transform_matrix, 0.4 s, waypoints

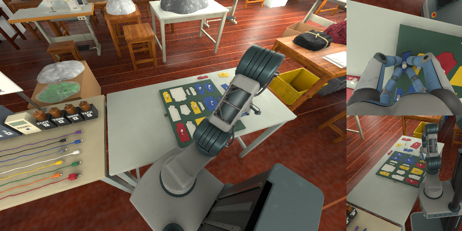R 35 -529 34, 0 0 -100, 90 43 0, 25, tips 0 -22 157, 22 0 157, 0 22 157, -21 0 157. Base. Head -48 54. Camera -11 108 722, 39 -44 -81, -74 -67 0
matrix: -0.426 0.905 -0.001 0.035 0.905 0.426 -0.001 -0.529 0.000 -0.001 -1.000 0.034; gripper: 0.025; thumb: 0.000 -0.022 0.157; index: 0.022 0.000 0.157; middle: 0.000 0.022 0.157; ring: -0.021 0.000 0.157
base: 0.000 0.000 0.000
head: -0.837 0.942

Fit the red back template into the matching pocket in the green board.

matrix: -0.425 0.905 -0.002 0.042 0.905 0.425 -0.001 -0.380 -0.001 -0.002 -1.000 0.086; gripper: 0.031; thumb: 0.000 -0.025 0.157; index: 0.025 0.000 0.157; middle: 0.000 0.025 0.158; ring: -0.025 0.000 0.157
base: 0.000 0.000 -0.001
